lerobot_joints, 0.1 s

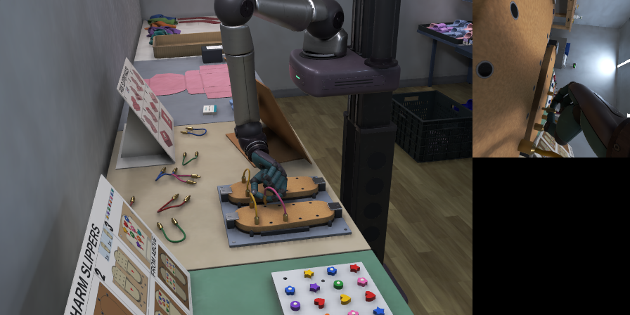R joints -34 77 -3 111 -63 -74 -72, 310 358 56, 45 72 -53, -82 57 7, 0, tips 17 35 105, 19 55 108, 7 45 63, -10 43 56, -22 42 51. Torso joints 824. Base. Camera 495 1451 689, -10 -90 -42, -99 13 -4
{"j1.pos": -34.0, "j2.pos": 77.2, "j3.pos": -3.1, "j4.pos": 110.6, "j5.pos": -62.9, "j6.pos": -73.9, "j7.pos": -72.1, "grip.pos": 0, "thumb_x.pos": 16.8, "thumb_y.pos": 35.1, "thumb_z.pos": 105.4, "index_x.pos": 18.8, "index_y.pos": 55.1, "index_z.pos": 107.5, "middle_x.pos": 6.6, "middle_y.pos": 44.8, "middle_z.pos": 62.7, "ring_x.pos": -10.0, "ring_y.pos": 43.2, "ring_z.pos": 55.7, "little_x.pos": -21.9, "little_y.pos": 42.1, "little_z.pos": 51.1, "t1.pos": 824.2, "forward.pos": 0.0, "left.pos": 0.0, "turn_left.pos": 0.0}

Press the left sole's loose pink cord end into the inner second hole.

{"j1.pos": -33.1, "j2.pos": 79.6, "j3.pos": -2.8, "j4.pos": 109.5, "j5.pos": -63.0, "j6.pos": -76.4, "j7.pos": -74.5, "grip.pos": 0, "thumb_x.pos": 19.8, "thumb_y.pos": 51.1, "thumb_z.pos": 96.5, "index_x.pos": 22.2, "index_y.pos": 39.3, "index_z.pos": 97.4, "middle_x.pos": 6.6, "middle_y.pos": 44.3, "middle_z.pos": 63.0, "ring_x.pos": -10.4, "ring_y.pos": 42.6, "ring_z.pos": 55.9, "little_x.pos": -21.3, "little_y.pos": 41.2, "little_z.pos": 51.8, "t1.pos": 824.3, "forward.pos": -0.1, "left.pos": 0.0, "turn_left.pos": 0.0}
